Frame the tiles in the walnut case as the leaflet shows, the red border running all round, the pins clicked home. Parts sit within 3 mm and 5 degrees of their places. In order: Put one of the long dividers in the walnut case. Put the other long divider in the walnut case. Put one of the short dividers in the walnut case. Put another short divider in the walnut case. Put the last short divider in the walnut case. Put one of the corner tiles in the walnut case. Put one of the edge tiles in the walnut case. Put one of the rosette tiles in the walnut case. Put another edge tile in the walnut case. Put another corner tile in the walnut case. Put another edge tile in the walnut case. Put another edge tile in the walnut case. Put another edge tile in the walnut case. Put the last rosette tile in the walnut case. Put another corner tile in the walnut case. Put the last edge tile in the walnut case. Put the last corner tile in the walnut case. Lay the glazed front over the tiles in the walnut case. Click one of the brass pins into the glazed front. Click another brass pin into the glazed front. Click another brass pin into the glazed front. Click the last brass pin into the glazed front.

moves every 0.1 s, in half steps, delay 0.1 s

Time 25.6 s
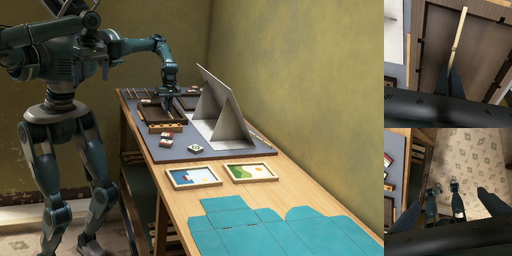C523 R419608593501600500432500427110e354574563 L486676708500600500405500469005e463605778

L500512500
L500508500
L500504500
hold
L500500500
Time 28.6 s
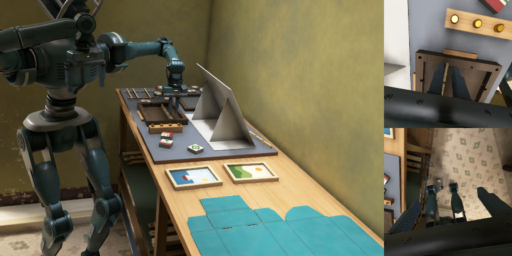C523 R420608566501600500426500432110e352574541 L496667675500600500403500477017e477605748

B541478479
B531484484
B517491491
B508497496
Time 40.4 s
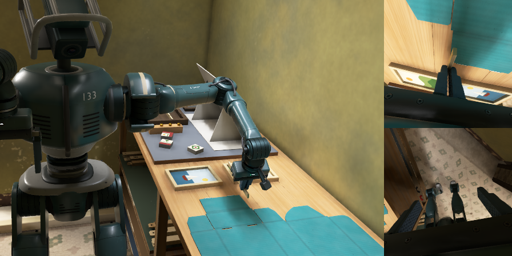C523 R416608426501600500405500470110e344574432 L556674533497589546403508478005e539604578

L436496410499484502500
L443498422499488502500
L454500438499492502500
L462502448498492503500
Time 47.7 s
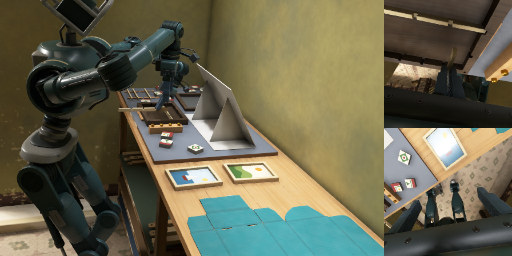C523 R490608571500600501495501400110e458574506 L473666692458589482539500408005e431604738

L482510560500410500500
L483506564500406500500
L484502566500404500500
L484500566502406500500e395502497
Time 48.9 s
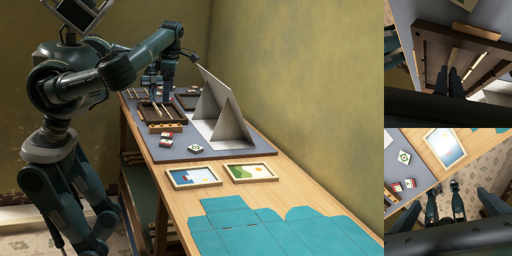C523 R490608571500600500495500400110e458574506 L466669723514589457595500531005e385605738

hold
hold
hold
L502500498
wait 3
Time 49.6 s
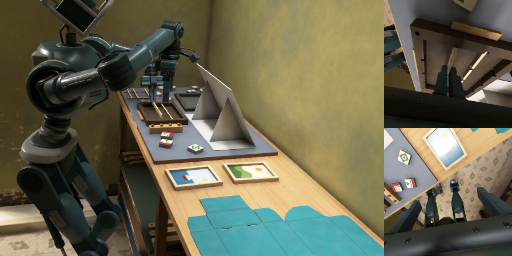C523 R490608571500600500495500400110e458574506 L466669723514589457595500531005e385605738

L500502500
L500506498500500498500
L502510498
L500512500
L500512500
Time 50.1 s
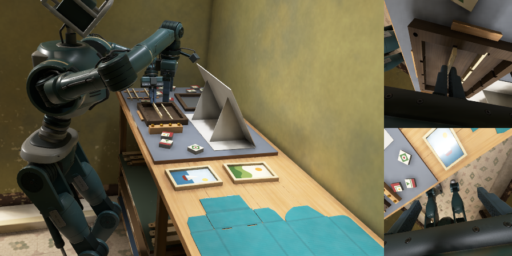C523 R490608571500600500495500400110e458574506 L466671723515589457595499531005e385605738

L500512500
L500512500502500500500
L500512500
L500510500
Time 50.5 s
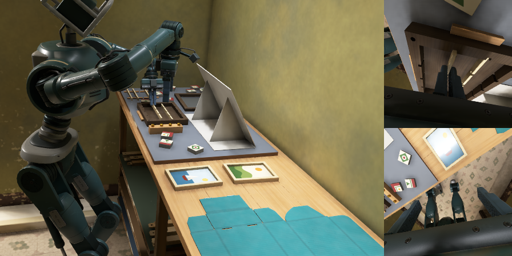C523 R490608571500600500495500400110e458574506 L466674723514590458595499531005e386605739

L500512500
L500512500
L500512500
L500508500
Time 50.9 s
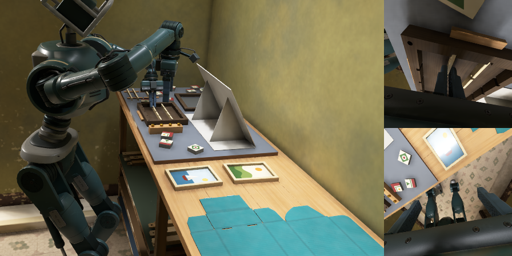C523 R490608571500600500495500400110e458574506 L466676723514590458595499531005e387605739

L500506500
hold
hold
L500502500500500500512
hold
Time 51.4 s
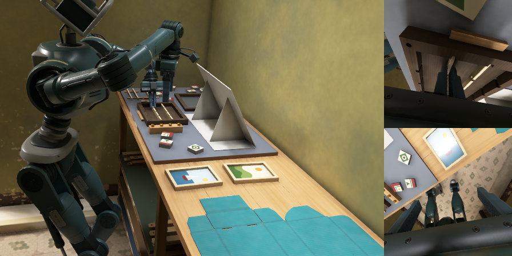C523 R490608571500600500495500400110e458574506 L466676723515589457595499531005e387605739

hold
hold
L500494500
L500480500
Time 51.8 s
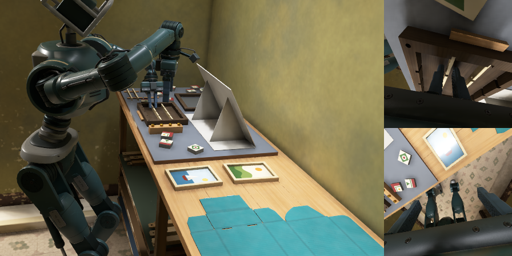C523 R490608571500600500495500400110e458574506 L466677722515589457595499531017e387605739

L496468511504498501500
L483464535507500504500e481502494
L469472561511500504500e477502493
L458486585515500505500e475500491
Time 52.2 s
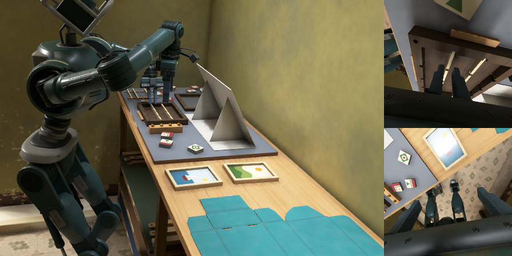C523 R490608571500600500495500400110e458574506 L464670728513591461595499531017e383605738

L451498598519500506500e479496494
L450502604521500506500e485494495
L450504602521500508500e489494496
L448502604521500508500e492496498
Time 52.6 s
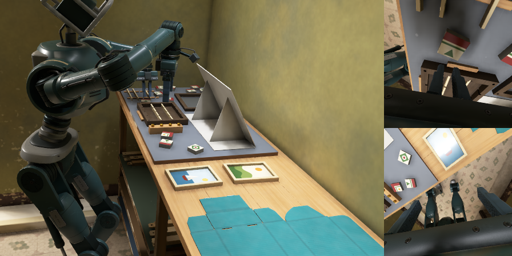C523 R490608571500600500495500400110e458574506 L455669746510596472595499531017e380604736

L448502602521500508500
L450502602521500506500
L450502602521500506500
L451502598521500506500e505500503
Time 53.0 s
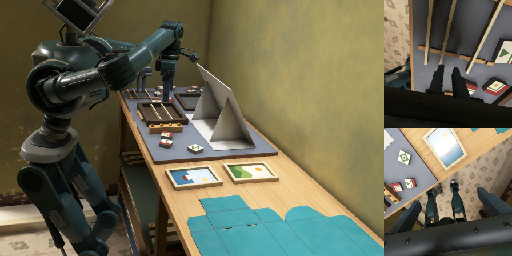C523 R490608571500600500495500400110e458574506 L444670768504599487595500531017e379603736

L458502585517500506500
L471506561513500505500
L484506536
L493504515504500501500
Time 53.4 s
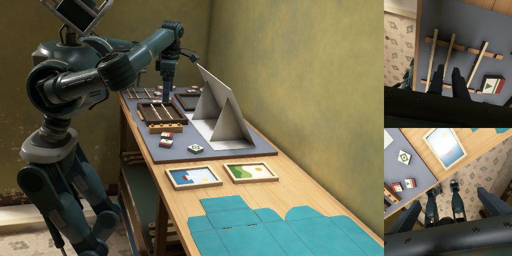C523 R490608571500600500495500400110e458574506 L435670787500600500595500531017e381602737

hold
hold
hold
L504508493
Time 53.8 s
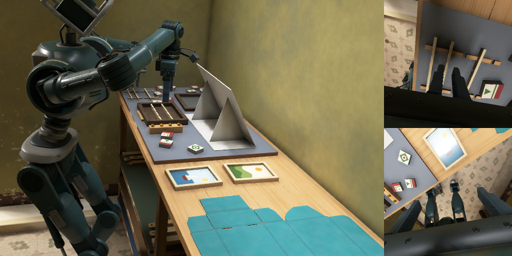C523 R490608571500600500495500400110e458574506 L434671788500600501595500531017e381602737

L506512483
L506508469
L508504459
L509514465
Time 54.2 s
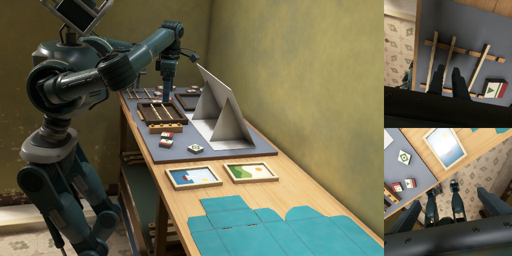C523 R490608571500600500495500400110e458574506 L435672785500600501595500531017e379602736

L506530481
L504534493e504512503
L500526498
L500514500
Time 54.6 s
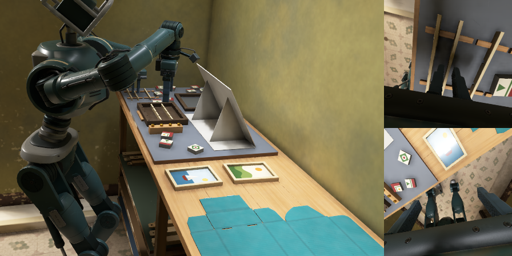C523 R490608571500600500495500400110e458574506 L436678780500600501595500531017e378603736

hold
hold
hold
L500500500500502500483
hold
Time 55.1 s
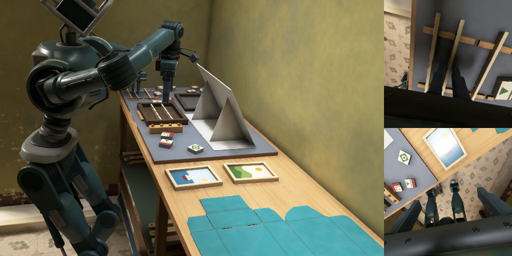C523 R490608571500600500495500400110e458574506 L436679780500600501595500531017e378603736

hold
hold
hold
hold
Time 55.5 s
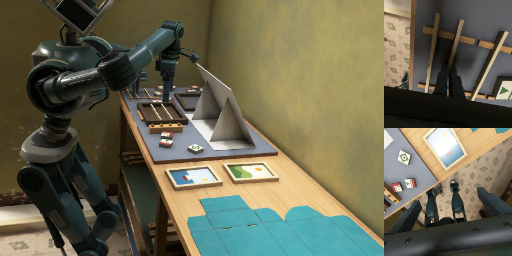C523 R490608571500600500495500400110e458574506 L436679780500600501595500530005e378603736

L500492500
L500476500
L507458487500508500500
L521444468500524500500
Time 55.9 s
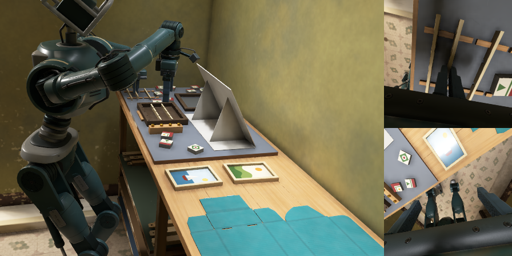C523 R490608571500600500495500400110e458574506 L437674779500600501596500528005e377602736

L536452444500544500500
L550476425500560502500e502498500
L559494412500570502500e517508508
L562502409500574500500
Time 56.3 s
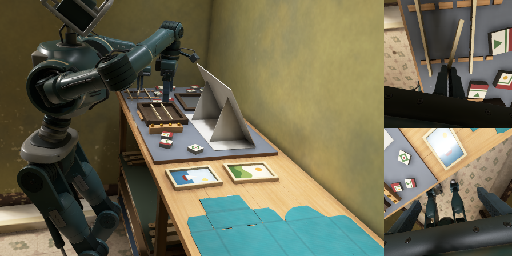C523 R490608571500600500495500400110e458574506 L447668763499600501599501487005e378601736

L562502409500574500500
L560500406498572500500
L562500409498572500500
L559500410500572500500e552510515
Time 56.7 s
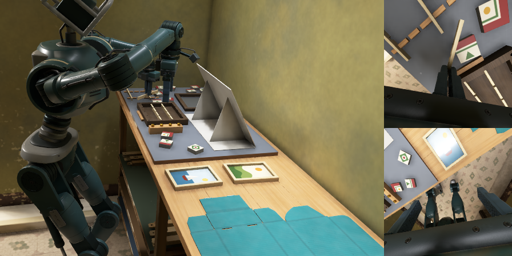C523 R490608571500600500495500400110e459574506 L460668743500600501578501437005e386601738

L559500410500570500500
L557500414500568500500
L547504430500556500500
L532512455498536500500
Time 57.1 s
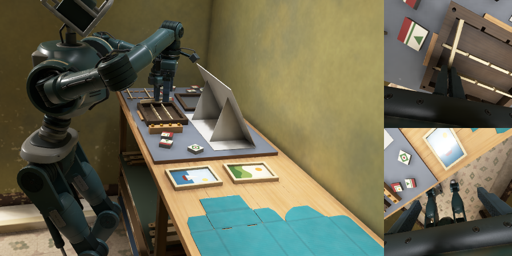C523 R490608571500600500495500400110e458574506 L472668725500600502538502408005e399603741

L517512477498518500500
L506506491
L500502498500502500500
hold
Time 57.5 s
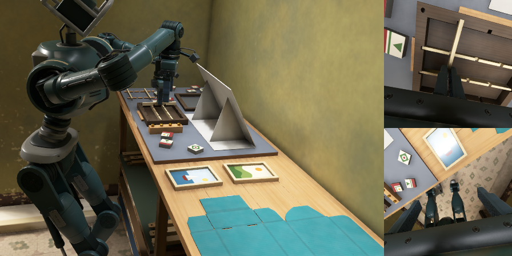C523 R490608571500600500495500400110e458574506 L474670722500600501530501405005e402603741

hold
L500502500
L500506500
L498510500
L498512500
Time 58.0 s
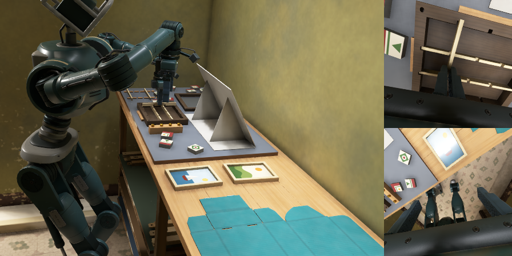C523 R490608571500600500495500400110e458574506 L474671722500600501530501405005e403603741

L500512500
L500512500
L500512498
L500510498
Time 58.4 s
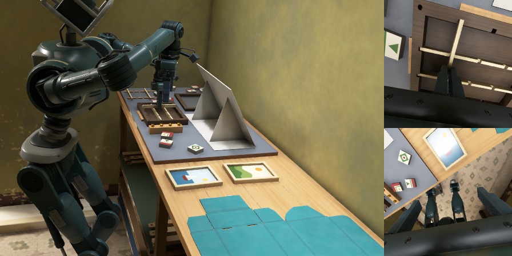C523 R490608571500600500495500400110e458574506 L474674722500600501530501405005e403603741

L500510500498500500500
L500512500
L500512500
L500512500
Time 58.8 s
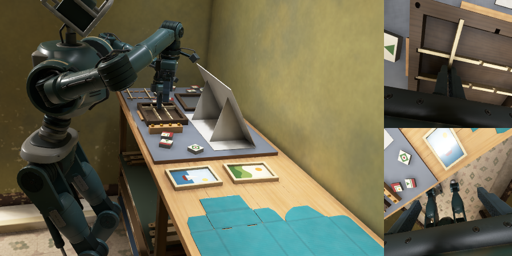C523 R490608571500600500495500400110e458574506 L474676722500600500530500405005e403603741

L500512500
hold
L500500500
hold
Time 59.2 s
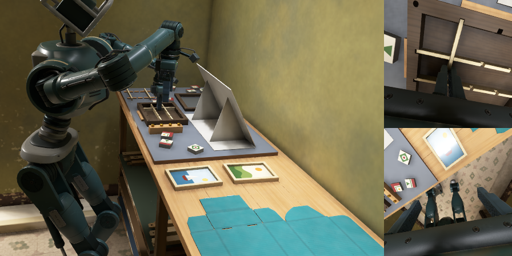C523 R490608571500600500495501400110e458574506 L474677722500600500530500405005e404603741

hold
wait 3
L500500498500500500512
hold
hold
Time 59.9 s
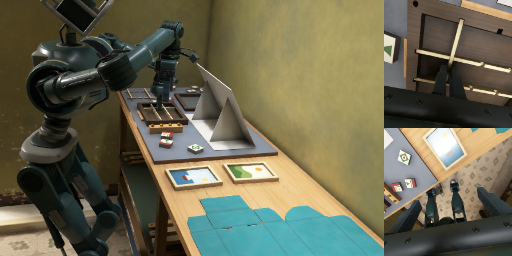C523 R490608571500600500495500400110e458574506 L474677722500600500530500405016e404603741

hold
L500498500
L500488500
L497476505500498500500
L485470521500484498500
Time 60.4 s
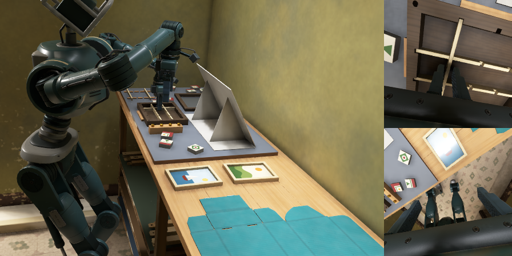C523 R490608571500600500495500400110e458574506 L474676722500600500531500405017e403603741

L469472543500470500500
L450482565500454500500
L438494581500442500500
L433500586500438500500e432492484
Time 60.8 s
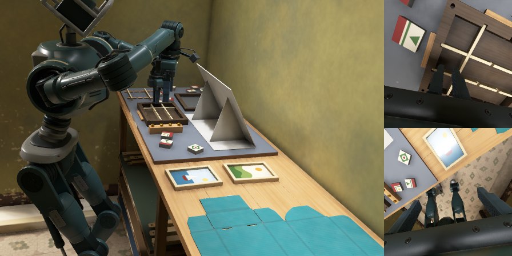C523 R490608571500600500495500400110e458574506 L466671733501600500555500416017e390600739

L433500586500438500500e436498483
L433500586500436500500e447494481
L433502586502436500500e457492483
L433500586502438502500e462494484
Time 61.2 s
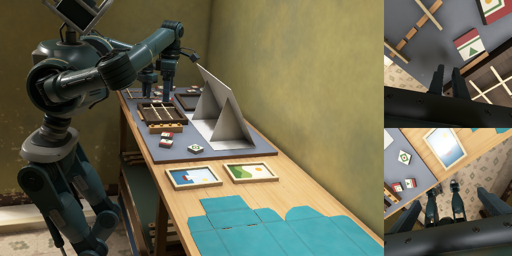C523 R490609571500600500495500400110e458574506 L451671752501600500587500451017e378599736

L433498586500438500500e472496488
L433502586500438500500e476500489
L435500587500440500500e485500493
L439500579500444502500e495500497
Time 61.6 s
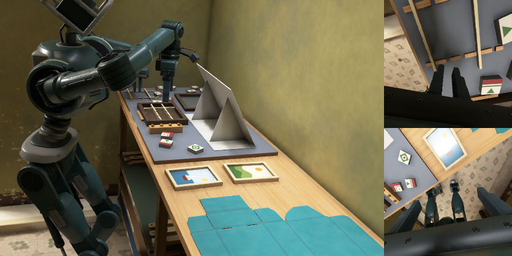C523 R490608571500600500495501400110e458574506 L439671768501600501600500490017e374599734

L447500569502450500500e498502500
L461500549502464500500
L477500530500478500500
L491500514500490500500
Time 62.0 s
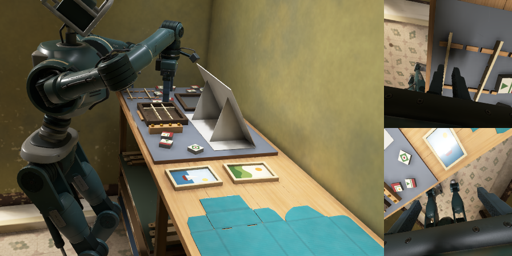C523 R490608571500600500495500400110e458574506 L427671783500600501596500526017e373599733

hold
L500500500
hold
L500502500
L501506494
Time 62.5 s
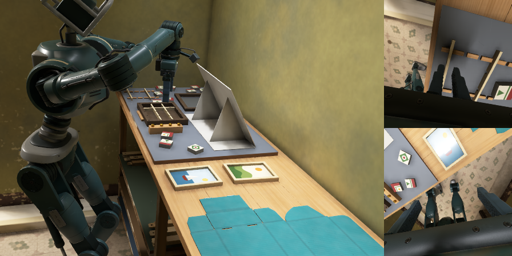C523 R490608571500600500495500400110e458574506 L426671785500600501595500531017e373599733

L505512487
L508512473
L512510464
L508518469502500502500
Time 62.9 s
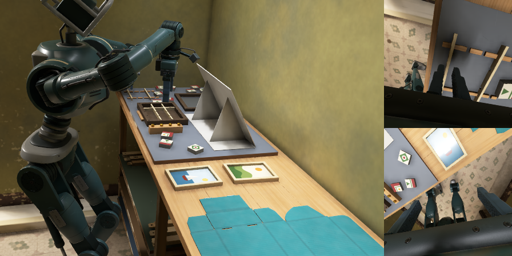C523 R490608571500600500495500400110e458574506 L427673780500600501595500530017e372598733

L506528481
L504530491e504512503
L500522498
L498512500
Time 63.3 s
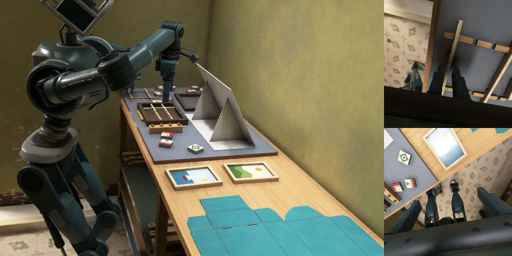C523 R490608571500600500495500400110e458574506 L428679777499600502595501530017e372600733

hold
L502500500
hold
L500500500500500500483
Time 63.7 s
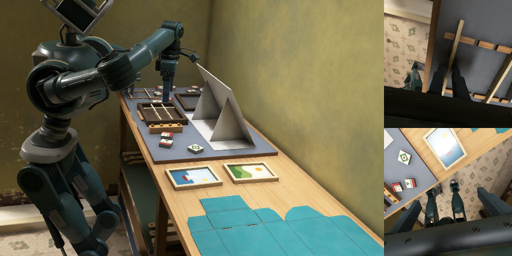C523 R490608571500600500495500400110e458574506 L428679777499600502595500530017e372600733

hold
hold
hold
L500498500
